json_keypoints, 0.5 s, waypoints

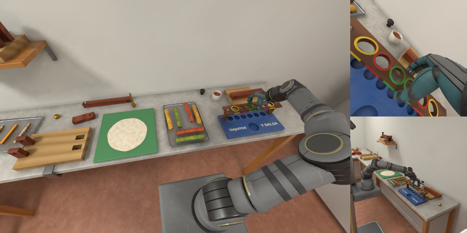R 450 -349 108, 0 0 -100, 100 1 0, 48, tips 13 8 104, 18 69 105, 3 69 105. Base. Head -10 50. Camera 15 144 630, 63 -11 -77, -17 -99 0
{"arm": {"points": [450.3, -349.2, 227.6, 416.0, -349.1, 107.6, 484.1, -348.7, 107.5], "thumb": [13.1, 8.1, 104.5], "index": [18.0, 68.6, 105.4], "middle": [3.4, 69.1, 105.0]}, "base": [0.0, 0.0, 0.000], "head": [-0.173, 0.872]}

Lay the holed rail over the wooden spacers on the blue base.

{"arm": {"points": [449.9, -348.8, 215.7, 423.2, -348.5, 95.7, 476.8, -348.7, 95.7], "thumb": [13.6, 22.6, 103.0], "index": [17.5, 59.1, 104.4], "middle": [3.9, 63.1, 104.5]}, "base": [0.1, 0.0, 0.000], "head": [-0.171, 0.872]}
